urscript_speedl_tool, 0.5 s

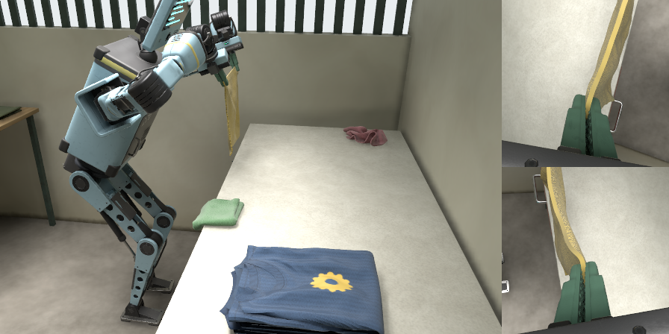R -95 368 1563, 37 83 42, 93 -35 -11, 3. L -62 372 1822, 30 90 -32, -93 35 12, 3. Base. Camera 1540, 0 41 91, 100 0 0

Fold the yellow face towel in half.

speedl(in_tool([0.000, 0.000, 0.000, 0.00, 0.00, 0.00]), a=5) # right
rq_move(254) # right
speedl(in_tool([0.000, 0.000, 0.000, 0.00, 0.00, 0.00]), a=5) # left
rq_move(254) # left
set_base([0.000, 0.000, 0.000])
